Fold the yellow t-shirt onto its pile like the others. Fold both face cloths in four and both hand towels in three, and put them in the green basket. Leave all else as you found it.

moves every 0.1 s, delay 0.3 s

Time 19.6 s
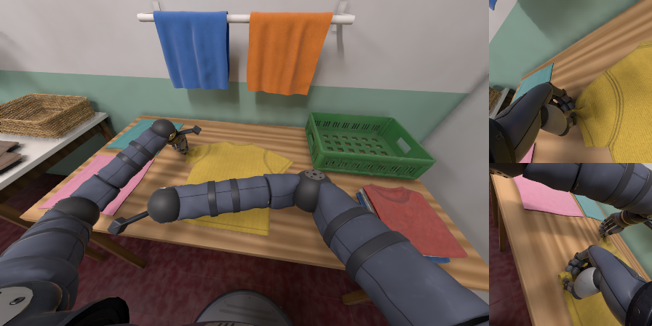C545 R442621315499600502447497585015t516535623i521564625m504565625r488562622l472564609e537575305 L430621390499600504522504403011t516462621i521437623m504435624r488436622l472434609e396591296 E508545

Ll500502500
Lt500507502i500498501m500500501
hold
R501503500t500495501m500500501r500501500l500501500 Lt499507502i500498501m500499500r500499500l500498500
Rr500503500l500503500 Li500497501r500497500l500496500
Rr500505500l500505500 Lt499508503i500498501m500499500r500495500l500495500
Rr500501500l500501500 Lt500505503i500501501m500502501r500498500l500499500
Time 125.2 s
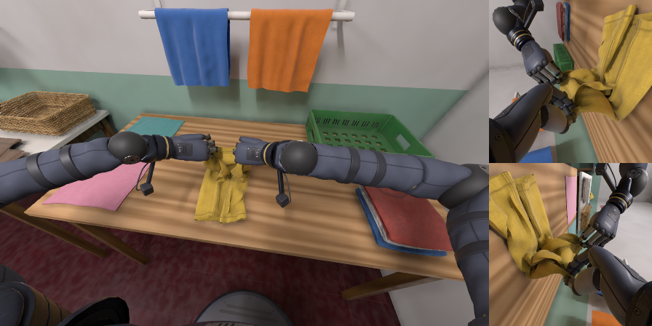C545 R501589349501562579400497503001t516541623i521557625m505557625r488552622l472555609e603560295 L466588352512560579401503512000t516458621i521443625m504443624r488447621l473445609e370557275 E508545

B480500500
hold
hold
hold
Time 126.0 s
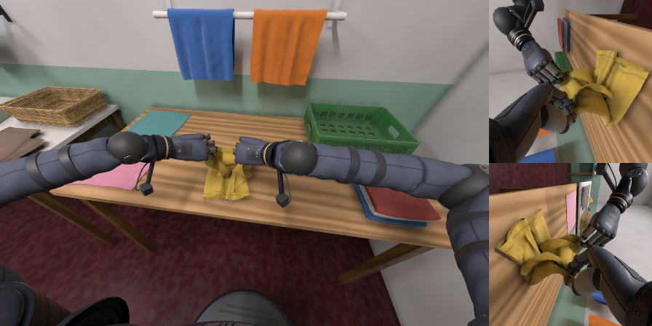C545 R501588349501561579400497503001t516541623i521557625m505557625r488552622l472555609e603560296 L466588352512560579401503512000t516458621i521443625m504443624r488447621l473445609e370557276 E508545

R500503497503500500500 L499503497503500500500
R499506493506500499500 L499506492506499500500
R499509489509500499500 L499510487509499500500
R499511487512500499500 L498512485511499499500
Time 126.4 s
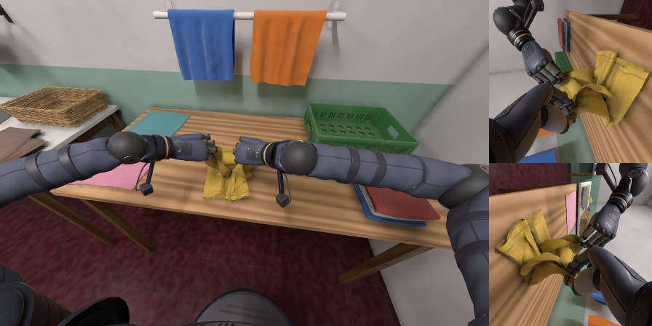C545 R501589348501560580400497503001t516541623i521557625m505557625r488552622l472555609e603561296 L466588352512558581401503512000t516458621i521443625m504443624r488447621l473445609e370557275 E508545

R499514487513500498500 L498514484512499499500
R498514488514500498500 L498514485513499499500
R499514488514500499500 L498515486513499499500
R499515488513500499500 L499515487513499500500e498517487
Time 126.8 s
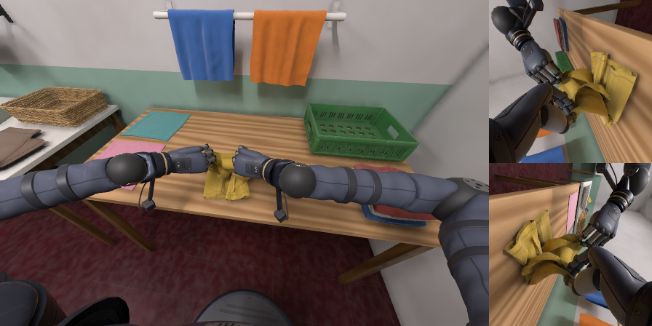C545 R501593344502546589400498503001t516541623i521557625m505557625r488552622l472555609e603571294 L466593346510545589401502511000t516458621i521443625m504443624r488447621l473445609e368560269 E508545

R500516490513500499500 L499516488513499500500
R500517491513500499500 L498518488513499499500
R500517491513500499500 L499517489513499499500
R500518491513499499500e499522485 L499518490513499499500
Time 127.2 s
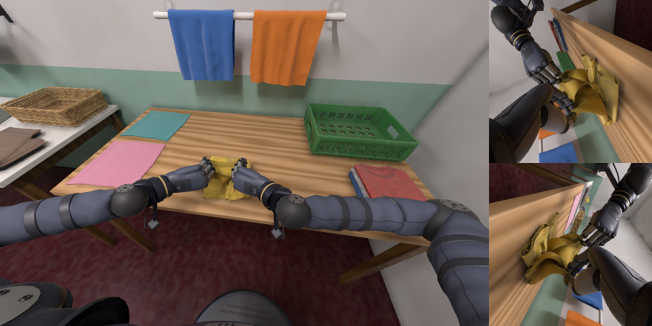C545 R500599339502527596400499502001t516541623i521557625m505557625r488552622l472555609e603584289 L465599340509527596400501509000t516458621i521443625m504443624r488447621l473445609e367566263 E508545

R500519492513499499500 L499519490514499499500
R499518493513499499500 L499518491513500500500
R499515494510500499500 L500513493510500500500
R500510496506500499500 L500509496507500500500
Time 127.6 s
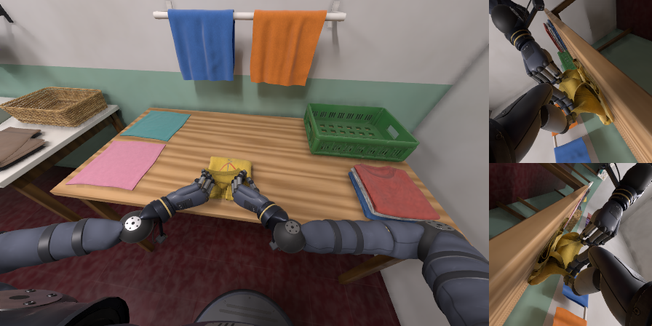C545 R500606335501507600400499501001t516541623i521557625m505557625r488552622l472555609e603595282 L464606336508507599400501508000t516458621i521443625m504443624r488447621l473445609e368574259 E508545

R500504499503500499500 L500505498
hold
R500500500
hold
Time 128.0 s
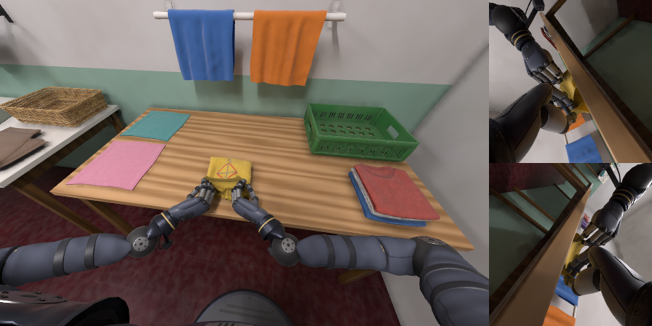C545 R500610333501497600400500501001t516541623i521557625m505557625r488552622l472555609e603600278 L464610334508496600400500508000t516458621i521443625m504443624r488447621l473445609e369579257 E508545

hold
R500501499502500500500 L500501499502500500500
R500503497504500500500 L500503497504500500500
R500505496505500500500 L499505496505499500500
R501505495506500500500 L499505496506499500500
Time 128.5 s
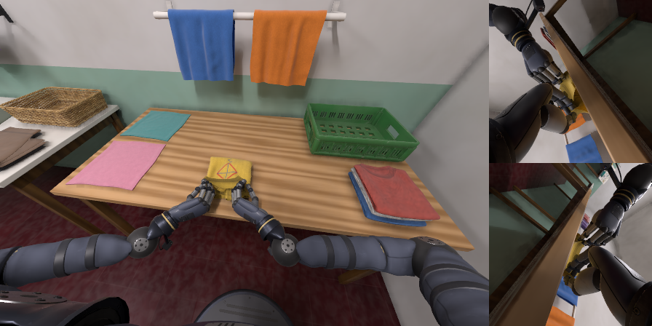C545 R500611333501495600400500501001t516541623i521557625m505557625r488552622l472555609e602600278 L464610334508495600400500508000t516458621i521443625m504443624r488447621l473445609e369580257 E508545

R500505496505499500500 L500504496505500499500
R500504497503499500500 L500504497503500499500
R500502499502500500500 L500502498502500500500
hold
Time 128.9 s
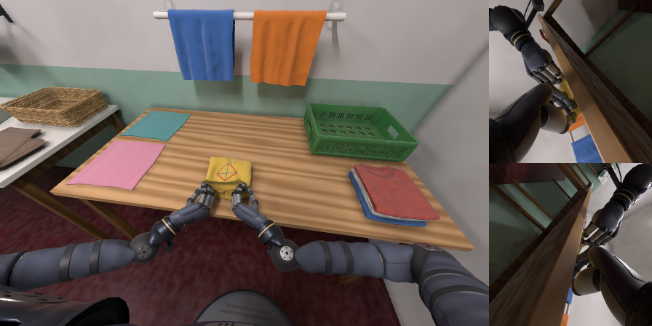C545 R500612331500488599400500500001t516541623i521557625m505557625r488552622l472555609e602603275 L464612332508487599400500508000t516458621i521443625m504443624r488447621l473445609e370582256 E508545

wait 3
Rt500509497i500493498m500497499r500501500l500501500 Lt501494498i499507498m500501500r500499500l499499500
Rt500500499i500500499m500502499r500507500l500507501 Lt500503501i499500500m500496501r499494501l499494500
Rt499489501i500507500m499508500r500511500l500511501 Lt499512502i500492500m500491501r500491500l500491500
Rt499485502i500510501m500510501r500509499l500512500 Lt499515503i500490501m500490501r500491500l500491500
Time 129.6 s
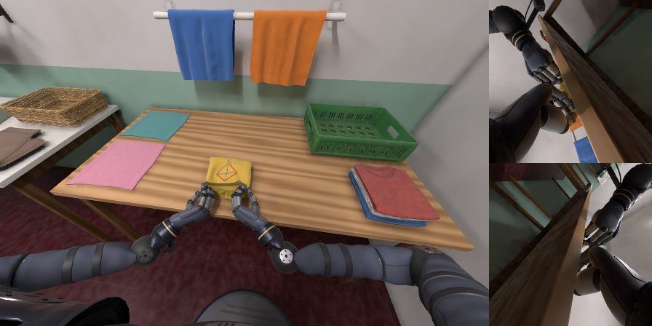C545 R500613331500486599400500500001t516541623i521557625m505557625r488553622l472555609e602604274 L464613331508486599400500508000t516458621i521443625m504443624r488446621l473445609e370583256 E508545

Rt499486502i500509501r500509500 Lt499513502i500491500r500491500l500492500
Rt500493501i500504500m500503500l501505499 Lt500506501i500496500l500494500
Rt500498500
hold
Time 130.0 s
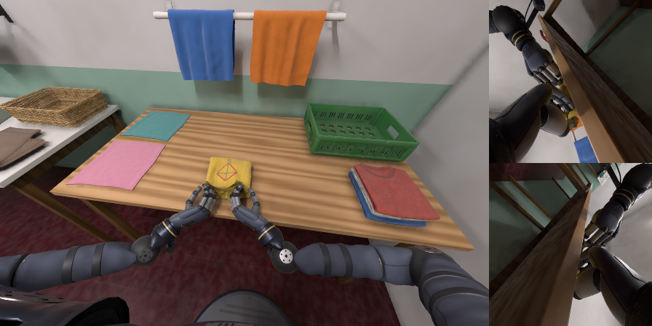C545 R500613331500486599400500500024t515528624i521566626m504567626r488564621l472568609e602604274 L464613331508486599400500508023t515472624i521434625m504433625r488436622l472434609e370583256 E508545

hold
hold
R500499495499500500500i500501500m500501500r500501500 L499500496498500500500t500501500i500499500m500499500r500499500l500499500
R501499489497500500500t500498500i500502500m500502500r500502500l500502500 L498499491497500500500t500502500i500498500m500498500r500498500l500498500
R502499484495500500500r500502500 L497499485495500501500
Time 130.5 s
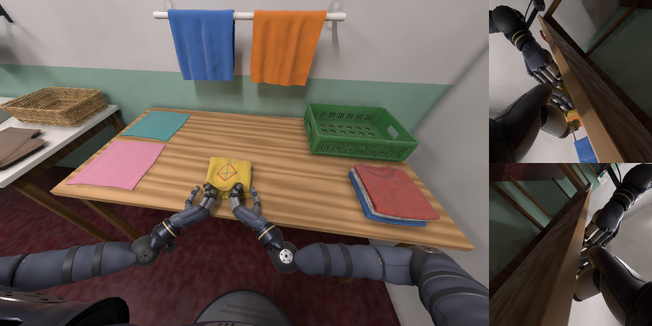C545 R500613331500486599400500500026t515526624i521567625m504567625r488567622l473570609e602604274 L464613331508486599400500508026t515474624i521433625m504433625r487432622l472431609e370583256 E508545

R502499481494501500500t500497500i500502500m500502500r500503500l500503500 L496499482494500501500t500502500i500498500m500498500r500498500l500497500
R503498480493501500500r500502500e504499497 L495498482493500500500l500498500
R505497481491501500500t500498500i500502500m500502500r500502500 L494498483491500500500t500502500i500498500m500498500r500498500l500498500
R507495483490501501500 L492495485490499500500
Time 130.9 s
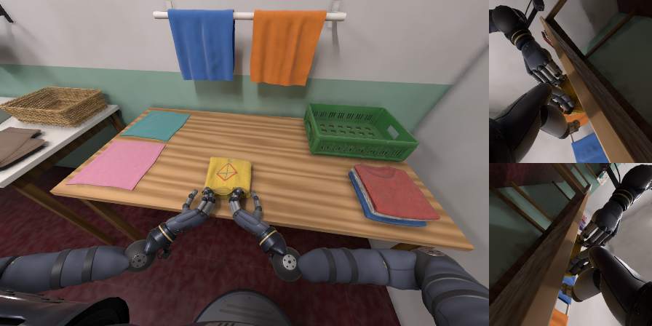C545 R501613325501493600400500501030t515524624i521569625m504569625r488570622l473572609e604604272 L463613326508493599400499508029t515475624i521431625m504431625r487430622l472428609e368578255 E508545

R508492484489501501500t500498500i500502500m500502500r500502500l500502500 L491492487490498501500t500502500i500498500m500498500r500498500l500498500
R510488485489502501500r500501500 L492492491492499501500
R511487487490502501500t500499500 L496496496
R507492493494501501500 L499499499
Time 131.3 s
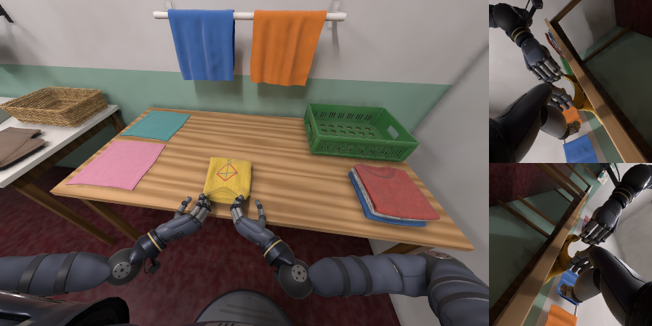C545 R504611317502508600400500502034t515522624i521571625m504571625r488572622l473574609e606603271 L459611319506508600400500506033t515477624i521429625m504429625r487428622l472426609e365566254 E508545

R503497498
hold
R500500500
hold
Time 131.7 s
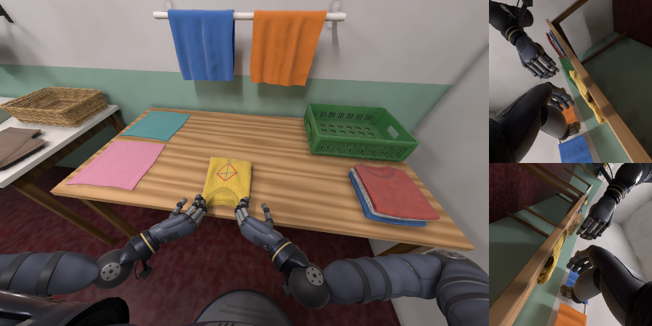C545 R507608313504517598400499504036t515522624i521572625m504572625r488573622l473575609e609601271 L458610318506511599400500506035t514478624i521428625m504428625r487427622l472425609e364562254 E508545

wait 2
R500496500e499495502 L500496500e500496500
R500490500e500488502 L500490500e500490500
R500483500e500482501 L500483500e500483500
R500478500e500479501 L500477500e500478500
R500473500e499478503 L500473500e499474500
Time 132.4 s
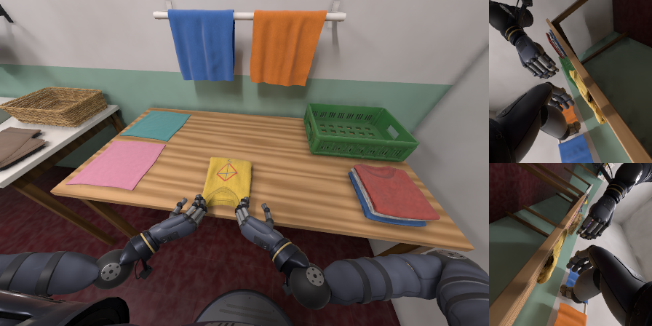C545 R507607313504517598400499504036t515522624i521572625m504572625r488573622l473575609e609599271 L458610318506511599400500506035t514478624i521428625m504428625r487427622l472425609e364561254 E508545

R500475500e499479502 L500476500e500477500
R500480500e500480500 L500480500e500480500
R500481500e500481499 L500481500e500481500
R500481500e500481499 L500481500e500481500
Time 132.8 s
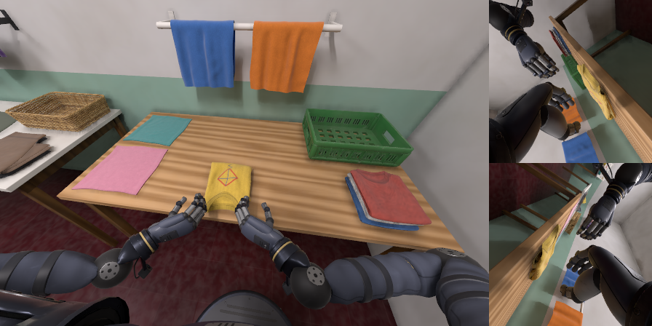C545 R507606313504517598400499504036t515522624i521572625m504572625r488573622l473575609e609598272 L458608318506511599400500506035t514478624i521428625m504428625r487427622l472425609e364560254 E508545

R500481500e500480500 L500481500e500481500
R500481500e500480500 L500480500e500480500
R500481500e500480500 L500480500e500481500
R500480500e500480500 L500480500e500480500
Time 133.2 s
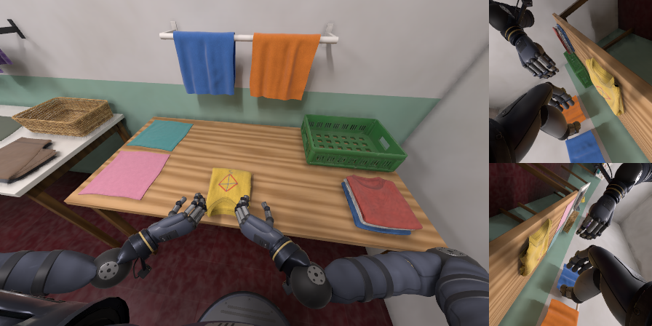C545 R507606313504517598400499504036t515522624i521572625m504572625r488573622l473575609e609599272 L458608318506511599400500506035t514478624i521428625m504428625r487427622l472425609e364560254 E508545

R501480500e500480499 L501481499e500481500
R501485499e500482498 L500485500e501485500
R500492499e500488497 L500492500e501491500
hold
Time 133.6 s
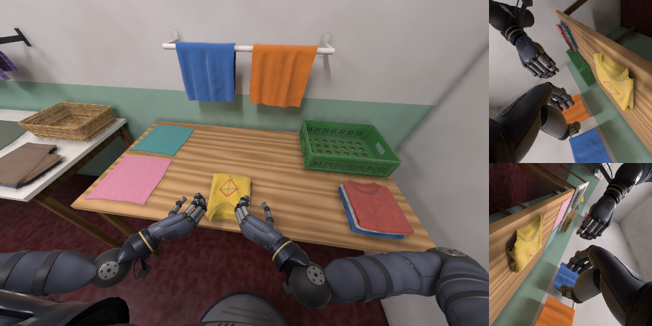C545 R507606313504517598400499504036t515522624i521572625m504572625r488573622l473575609e609599272 L458608318506511599400500506035t514478624i521428625m504428625r487427622l472425609e364560254 E508545

hold
hold
hold
hold
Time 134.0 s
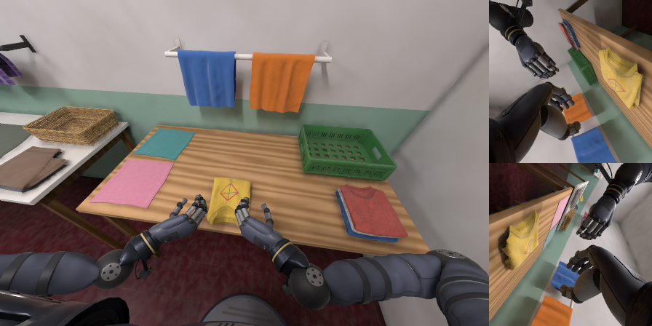C545 R507608313504517598400499504036t515522624i521572625m504572625r488573622l473575609e609600271 L458610318506511599400500506035t514478624i521428625m504428625r487427622l472425609e364563254 E508545

R505501506497501500500t500499500i500501500m500501500r500501500 L501500507496499499500t501503500i500498500m500498500r500498500l500498500
R510503513494503501500t500498500r500502500l500501500 L502502515493497499500t501505500i500496500m500496500r500496500l500496500
R514505519491504501500i500501500m500501500 L503504523489495500500t500505500i500495500m500495500r500495500l500495500
R518507523489505501500t500498500i500502500m500502500l500502500 L504504529486494500500
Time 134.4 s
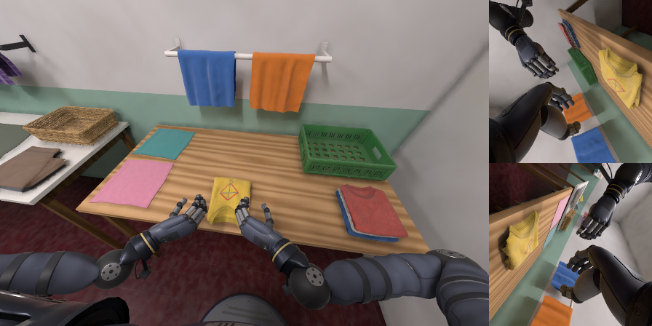C545 R508608314504519598400499505036t515521624i521572625m504572625r488573622l473575609e609600272 L458610319506513599400501506036t515479624i521428625m504427625r487427622l472425609e364563254 E508545

R519507524488506502500r500501500 L505504529485493499500t500505500i500495500m500495500r500495500l500495500
R518506522487506502500r500501500l500502500 L505504526484493499500m500497500l500497500
R517505518487505502500t500499500e509481505 L505503521484494498500t500506500i500494500m500495500r500494500l500495500
R516504514489505502500e509483503 L505504516486493497500t500503500i500497500m500497500r500497500l500497500
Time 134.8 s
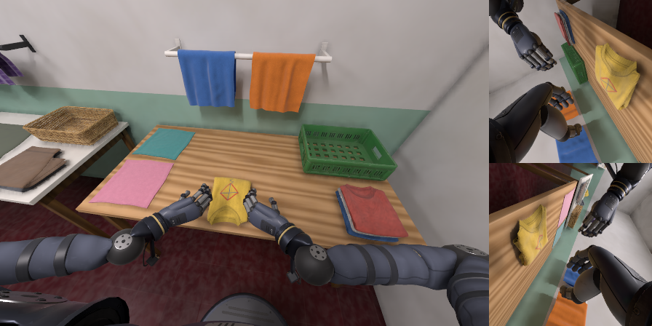C545 R515612324511534593401499512040t515519624i521574625m504574625r488575622l473577609e613594272 L459613330497532595400502496047t515484624i521422625m504422625r487421622l472419609e366570257 E508545

R515503511490504503500e509485500 L506504513488490496500t500505500i500496500m500495500r500496500l501497500
R514502509491502503500m500501500 L506503511489489495500t500503500l501498500
R514503509491502503500 L506503510489488495500t500504500i500496500m500496500r500496500l500497500
R513503508491502503500 L506503510489488495500t500503500i500497500m500497500l500497499
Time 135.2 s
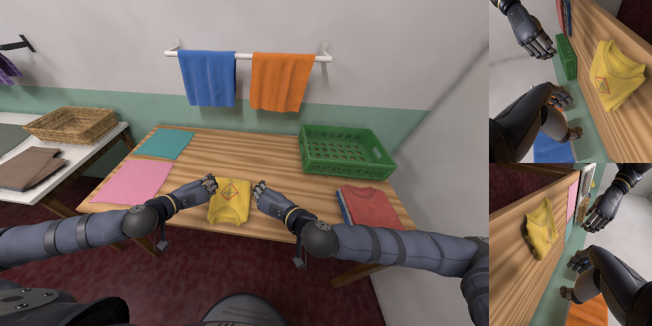C545 R522614330516551585402498520041t515519624i521575625m504575625r488575622l473578609e617586274 L461615338488551585401505483057t515489624i521417625m504417625r487416622l472414609e370577265 E508545

R513502507492502503500 L506502510490488494500t500504500i500496500m500496500r500496500l500497499
R512502507492502503500 L506502510490488494500i500497500l500498499
R511502506491503503500 L507502509490488494500t500504500i500496500m500497500r500496500l499495498
R511502506491503502500t500499500i500501500r500501500 L508501508491488495500t500504500i500497500m500497500l499494498
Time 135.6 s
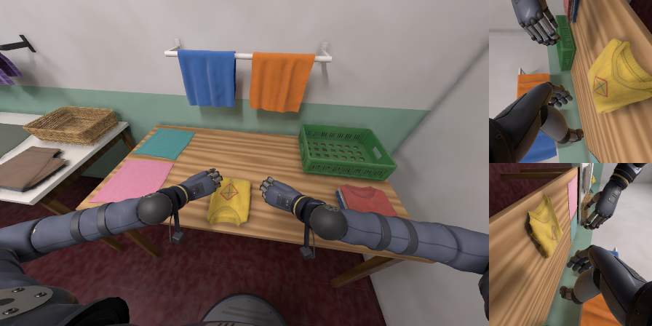C545 R528616334516562577403497523042t515519624i521575625m504576625r488575622l473578609e621580272 L464617342479565573407509465066t515494624i521413625m504412625r487412622l473412610e376585272 E508545

R511502506492502502500 L507502508490488495500t500504500i500497500m500497500r500496500l499493498
R511502506492502503500 L507502507490488494500t500503500i500497500m500497500
R511502505491502503500 L507502506490488494500t500503500i500497500m500497500r500497500l500496498
R511501505491502503500l500501500 L507503506490488495500t500504500i500496500m500496500r500497500l500497499
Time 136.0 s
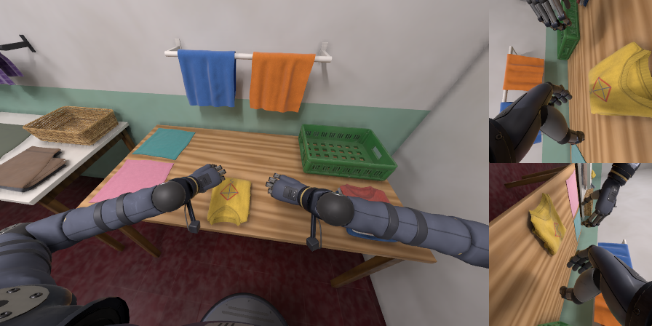C545 R533617336517572567404497527043t515518624i521575625m504576625r487576622l473578609e623576271 L466619346473578557416509447075t515498624i521408625m504408625r487408622l472407608e384592280 E508545

R510501505492502503500 L507503506490488495500r500497500l500497499
R510502505492502502500 L507503505491488495500t500503500i500496500m500496500r501496500l500497499
R510503504492502502500 L506503505491487494500t500502500
R510502505492501503500 L506504504492487494500t500503500i500497500m500497500r500497500l500498499
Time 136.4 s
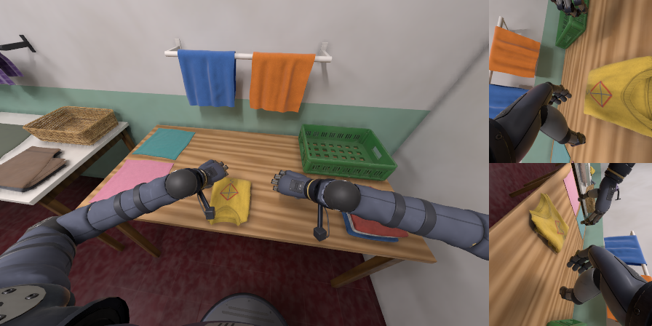C545 R538619338515581556405496531043t515518624i521576625m504576625r487576622l473578609e625571271 L469621348471588539428507431084t515503624i521404625m504404626r487404622l472403606e392597286 E508545

R509501505493499502500 L507505503495487494500
R508501504495498502500 L507505503497486494500t500502500i500498500m500498500r500498499
R508502503496498502500e503491498 L507505502498485493500i500499500l500499499
R509501504496497502500 L508505502499485493500t500501500i500499500m500498500r500498500l500498499
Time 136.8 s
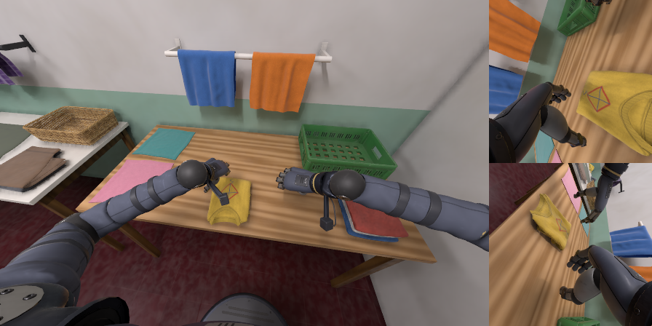C545 R542620340513588546405497532043t515518624i521576625m504576625r487576622l473579609e626567271 L472623349474594523444504417091t515506624i521400625m504401626r487400622l472400605e399601290 E508545

R508501504496497502500 L508506502499485494500
R508501504496498502500 L508506502498485494500t500502500i500498500m500498500r500498500
R508501504496498502500 L508506502498485494500
R508501503496497502500 L507507501498485494500t501502500i500499500m500498500r500498500l500499499
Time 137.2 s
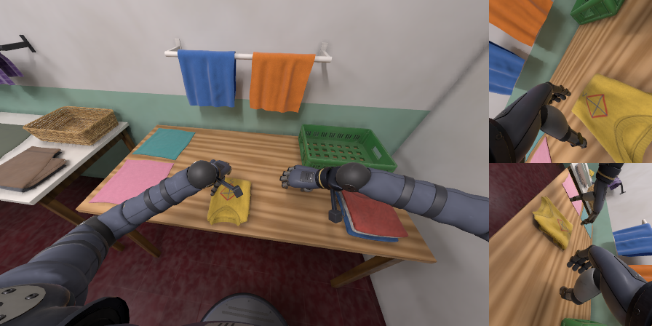C545 R545621342509591541404496528043t515518624i521576625m504576625r487576622l473579609e627564270 L476625350479597515465507407094t515508624i521398625m504399626r487398622l472399604e407606291 E508545

R508502503496497502500 L507508501498485493500
R508502504496497502500 L506508501498485493500t500502500i500499500m500498500r500498500l500498499
R507502504495497502500 L505510501498485494500
R507502503495498502500 L504510501499485494500t500502499i500498499m500498499r500498500l499496498
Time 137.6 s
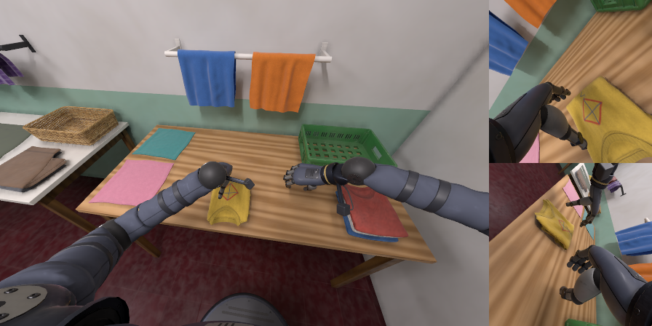C545 R549622343504593536403495525043t515518624i521576625m504576625r487576622l473579609e628563269 L480629351487599508489506401096t515509624i521396625m504397626r487396622l472400604e414611290 E508545

R508502504496498502500 L503511501499485494500t500501500e510507496
R509503504496497501500 L502513500498485494500m501499500
R509505504496494501500 L501517500499485496500
R509506504495492501500 L500520500500485498500
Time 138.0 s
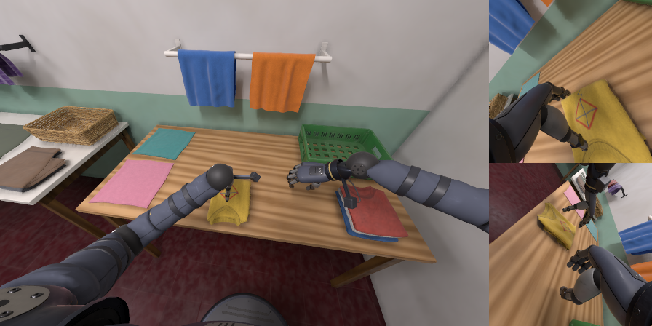C545 R552623345500596529402494521043t515518624i521576625m504576625r487576622l473579609e627564270 L482633351496600503513504401096t515512623i521398625m503395625r487393622l472396603e420615289 E508545

R507506504496493501500e496503506 L500517500500488499500
R504504503498495501500e497500505 L500512500500492500500
R502501501499497500500 L500507500
L500502499500499500500
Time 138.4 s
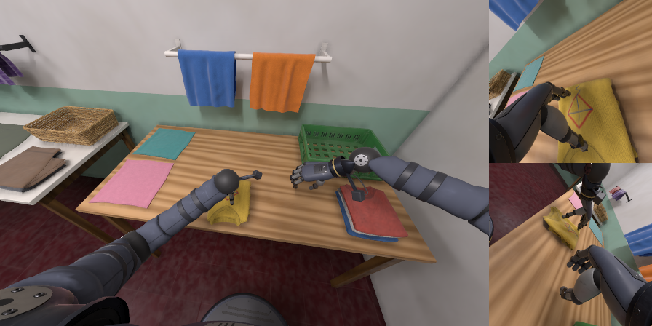C545 R556625346496597523401493512043t515518624i521576625m504576625r487576622l473579609e626566272 L482641351500600502534502406096t515512623i521399626m504394625r487393622l472396602e425619286 E508545

hold
hold
L500502501
L500505501
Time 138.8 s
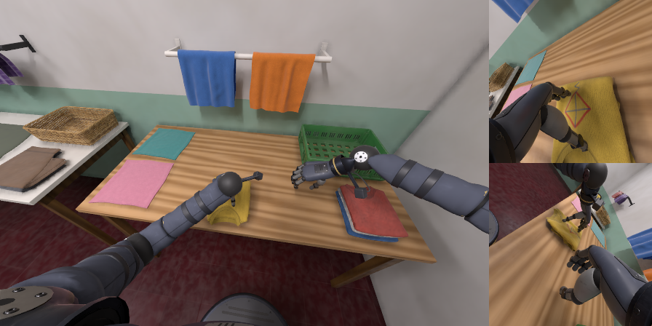C545 R556626346496598522401493509043t515518624i521576625m504576625r487576622l473579609e625566273 L482643351500600501537501407096t515512623i521399626m504394625r487393622l472396602e426620285 E508545

R500500500 L500508500
L500510500
L500511500
L500511500
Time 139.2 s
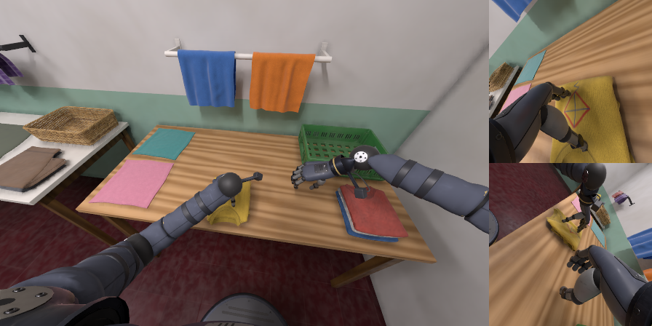C545 R556626346496598522401493509043t515518624i521576625m504576625r487576622l473579609e625566273 L482645351500600501537501407096t515512623i521399626m504394625r487393622l472396602e426620284 E508545

L500509500
L500506500
hold
Li500495498
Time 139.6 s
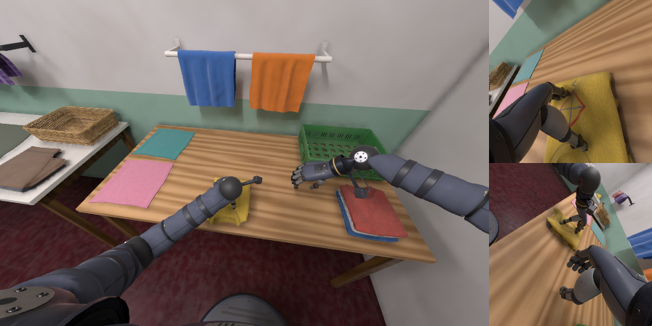C545 R556626346496598522401493509043t515518624i521576625m504576625r487576622l473579609e625566273 L482650351500600501537502407096t515512623i521399626m504394625r487393622l472396602e426621283 E508545

hold
Li500494498
Li500493498
R500500500
Li500499500
L500501500i500502501
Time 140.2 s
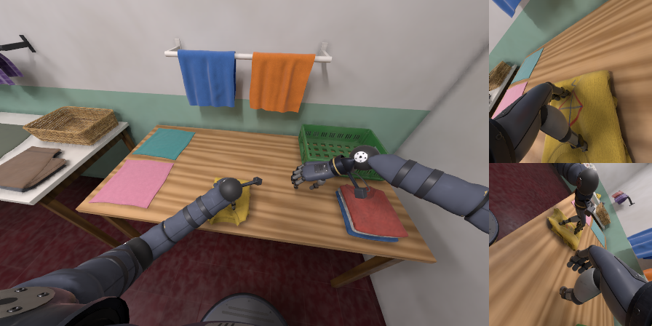C545 R556626346496598522401493509043t515518624i521576625m504576625r487576622l473579609e625566273 L482650351500600502537502407096t515512623i521395625m504394625r487393622l472396602e426621283 E508545

hold
hold
L500500500500501500500
L502501500500505500500
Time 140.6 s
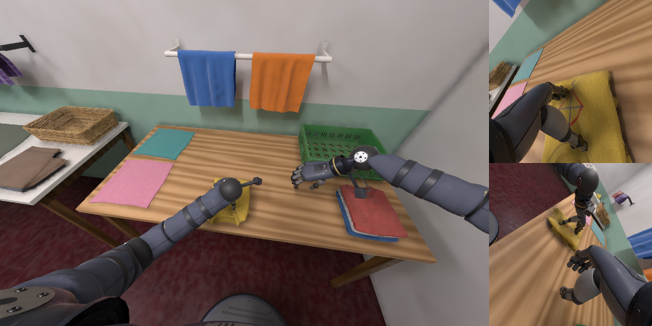C545 R556626347496598522401493509043t515518624i521576625m504576625r487576622l473579609e625566273 L482650351500600502537502407096t515512623i521394624m504394625r487393622l472396602e426621283 E508545

L503501500500509500500
L503500500500511500500
L503500500500511500500
L503501500500511500500
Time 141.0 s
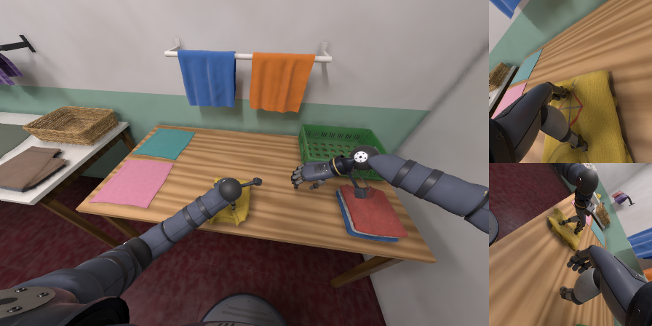C545 R556626347496598522401493509043t515518624i521576625m504576625r487576622l473579609e625566273 L483651351500600502532502405096t515512623i521394624m504394625r487393622l472396602e424621283 E508545

L504501500500512500500
L503501500500512500500
L503501500500511499500m499500500
L503501501500511499500
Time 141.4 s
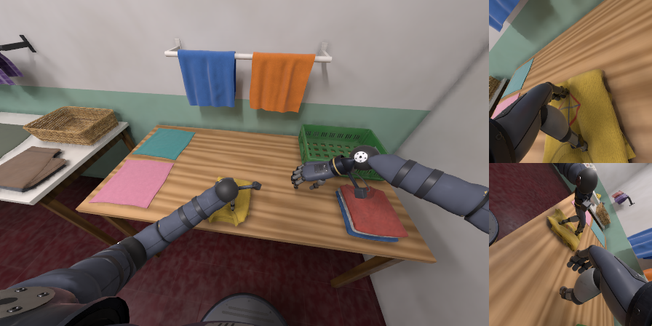C545 R556626347496598522401493509043t515518624i521576625m504576625r487576622l473579609e625566273 L484651351500600502516502401096t515512623i521394624m504394625r487393622l472396602e421620283 E508545

L503501501500511500500m500499500
L503501500500511500500
L503501500500511500500
L504501500500511500500
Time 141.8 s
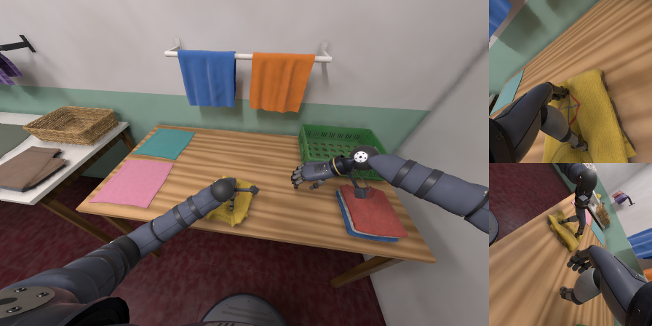C545 R556626347496598522401493509043t515518624i521576625m504576625r487576622l473579609e625566273 L486651352500600502498502400096t515512623i521394624m503394625r487393622l472396602e417618283 E508545

L504501500500512499500
L503501500500512499500
L503502501499511500500
L503502501499511500500
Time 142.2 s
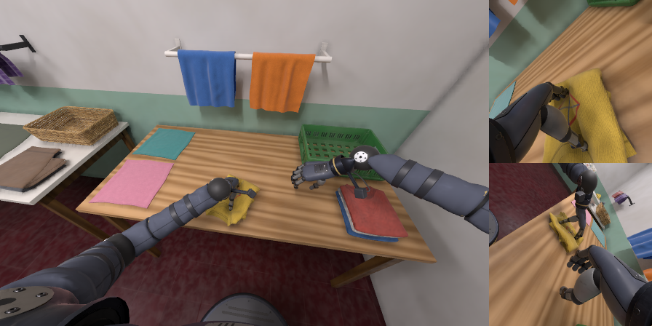C545 R556626347496598522401493509043t515518624i521576625m504576625r487576622l473579609e625566273 L487651352500600502481502402096t515512623i521394624m504394625r487393622l472396602e414616284 E508545

L503501500500511500500
L503501500500511500500
L503502500500511500500
L502501500500507500500i500501501
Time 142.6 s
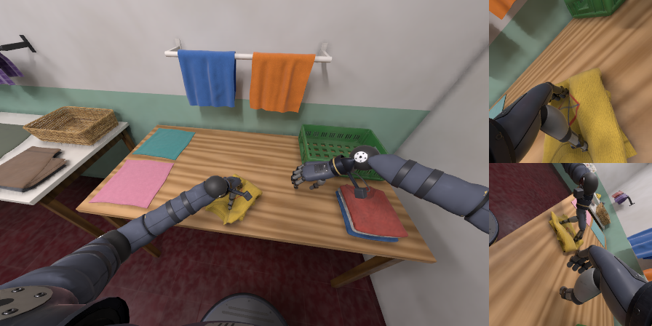C545 R556626347496598522401493509043t515518624i521576625m504576625r487576622l473579609e625566273 L488652352501600502464502407096t515512623i521394624m504394625r487393622l472396602e411614285 E508545

hold
hold
hold
L500501500499500500500
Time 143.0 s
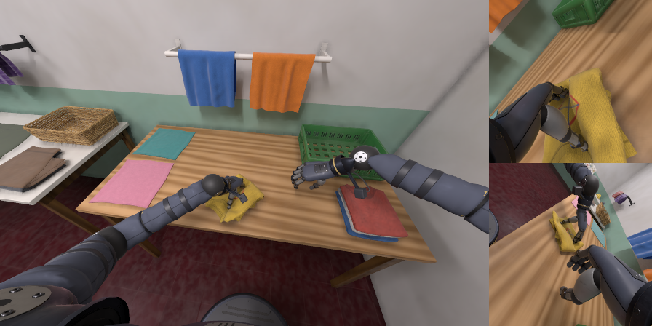C545 R556626347496598522401494509043t515518624i521576625m504576625r487576622l473579609e625566273 L490652352501600502453502412096t515512623i521395624m504394625r487393622l472396602e410612286 E508545

Lt499499500
Lm501500500
hold
Lt500499500i501500500
hold
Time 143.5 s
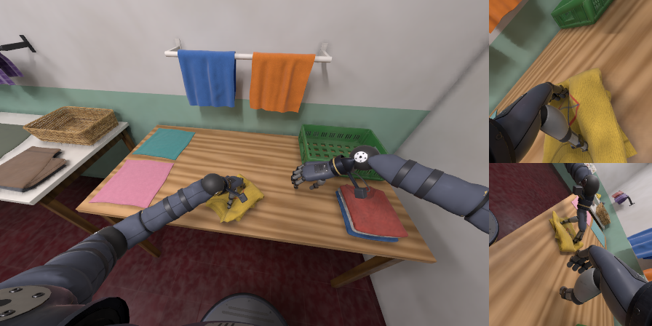C545 R556626347496598522401494509043t515518624i521576625m504576625r487576622l473579609e625566273 L490652352501600501453502412096t515512623i521395624m504394625r487393622l472396602e410612286 E508545

Lt500498500
Li500501500
Li500502500
Lt501497501i500503501
Lt501498500i500504501
Li499505501
Li499506501
Li499505502
Li500506502
Lt500499501i500506502
Li500506501
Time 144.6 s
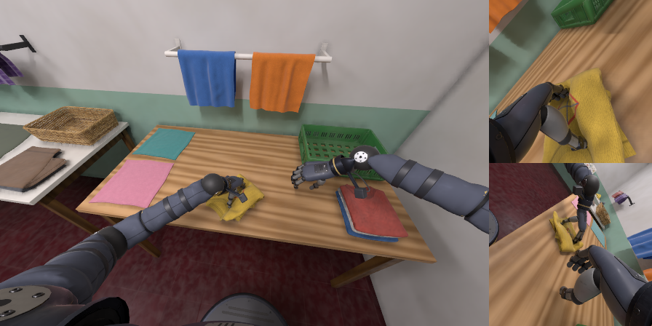C545 R556626347496598522401494509043t515518624i521576625m504576625r487576622l473579609e625566273 L490652352501600502453502412096t516509623i521399625m504394625r487393622l472396602e410612286 E508545

hold
Lt500499500
hold
Lm500499499
